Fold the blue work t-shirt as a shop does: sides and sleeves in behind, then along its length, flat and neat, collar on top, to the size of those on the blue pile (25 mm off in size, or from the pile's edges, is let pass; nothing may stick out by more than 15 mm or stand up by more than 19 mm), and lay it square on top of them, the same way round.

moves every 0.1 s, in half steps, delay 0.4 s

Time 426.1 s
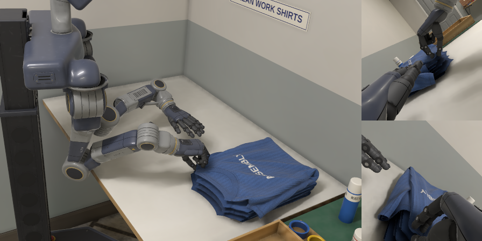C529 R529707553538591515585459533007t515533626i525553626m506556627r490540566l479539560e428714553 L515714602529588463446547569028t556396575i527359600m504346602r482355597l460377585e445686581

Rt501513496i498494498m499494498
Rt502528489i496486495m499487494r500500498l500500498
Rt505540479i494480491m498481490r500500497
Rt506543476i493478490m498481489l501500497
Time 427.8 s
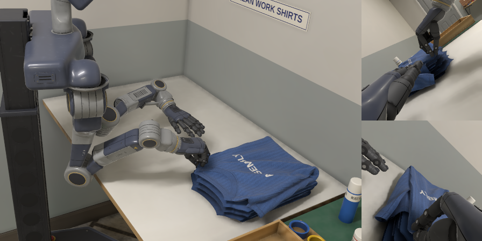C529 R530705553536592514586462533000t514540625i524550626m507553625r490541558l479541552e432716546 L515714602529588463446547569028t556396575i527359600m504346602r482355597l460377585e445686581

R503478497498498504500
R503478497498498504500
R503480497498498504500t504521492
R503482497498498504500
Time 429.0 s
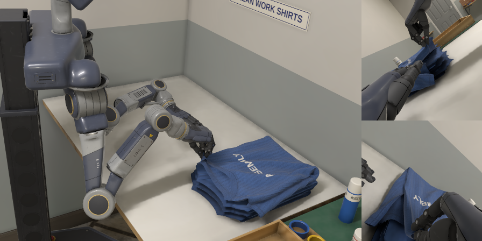C529 R532694551527596512588471537000t513541625i525550626m506552625r490543556l478542550e455710502 L515714602529588463446547569028t556396575i527359600m504346602r482355597l460377585e445686581

Rl500500501 L497526497501500510500
L499528496502500511500
L500530494502500511500
L500530494502502511500
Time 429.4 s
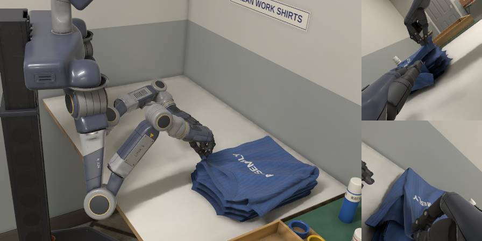C529 R532694551527596512588471537000t513541625i525550626m506552625r490543556l478542550e456710502 L515715602528589463445546569028t556396575i527359600m504346602r482355597l460377585e445686581

L500518497
hold
hold
L500514497
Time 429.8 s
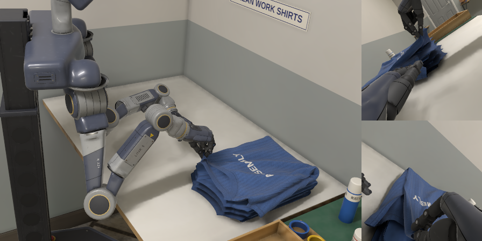C529 R532694551527596512588471537000t513541625i525550626m506552625r490543556l478542551e456710502 L515722600520591465441540570028t556396575i527359600m504346602r482355597l460377585e444687582

L502528493499500501500e499502499
L505530490
L506526489
L505524490
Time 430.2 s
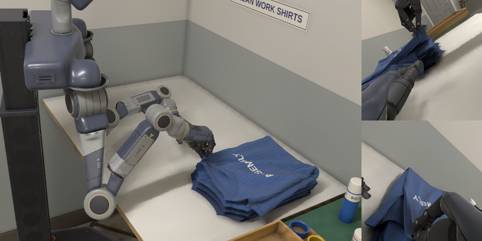C529 R532694551527596512588471537000t513541625i525550626m506552625r490543556l478542551e456710502 L516724600518592465441539571028t556396575i527359600m504346602r482355597l460377585e444688583

L503518492
L502510496
hold
hold
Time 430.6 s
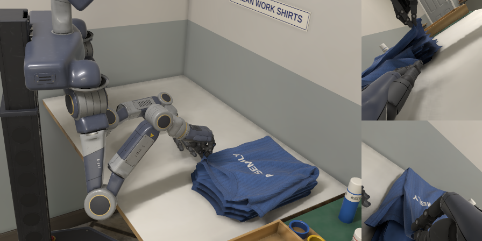C529 R532694551527596512588471537000t513541625i525550626m506552625r490543556l478542551e456710502 L517731598517592464441538571028t556396575i527359600m504346602r482355597l460377585e444689583

hold
L500500497
L504502493
L506502489
L506500489
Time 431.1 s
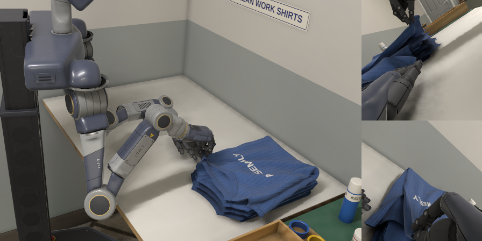C529 R532694551527596512588471537000t513541625i525550626m506552625r490543556l478542551e456710502 L518733597517592464441538571028t556396575i527359600m504346602r482355597l460377585e443690583

L506500489
L505498490
L505496487
L505496487
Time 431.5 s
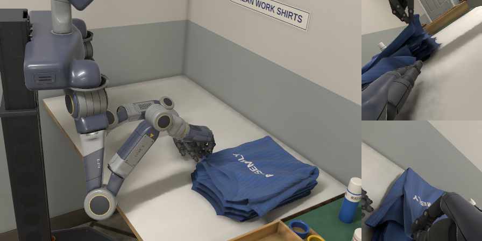C529 R532694551527596512588471537000t513541625i525550626m506552625r490543556l478542551e456710502 L519733595517592465441538571028t556396575i527359600m504346602r482355597l460377585e443689583

R499496501 L506496489
R499494501 L506494492
R499492499 L503494494e503490494
R499490499 L502492496
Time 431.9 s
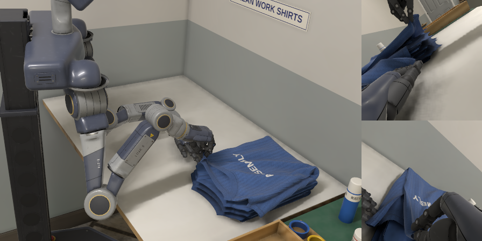C529 R532694551527596512588471537000t513541625i525550626m506552625r490543556l478542551e456710502 L520733592517592464441538571028t556396575i527359600m504346602r482355597l460377585e443689582

R499488499 L500488497
R499488499 L499486499
R497488500 L499484499
R497488500 L499484499
